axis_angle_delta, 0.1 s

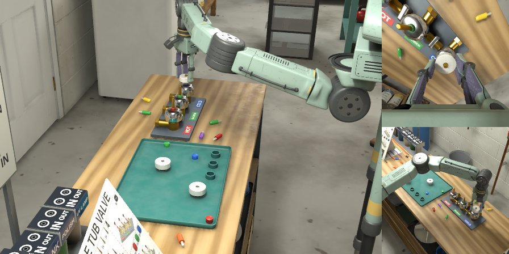R 787 -252 123, 0 0 -100, 78 -62 0, 43. Camera 205 1430 869, 28 -84 -47, -95 -32 1

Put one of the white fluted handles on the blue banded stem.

gripper: 5.3
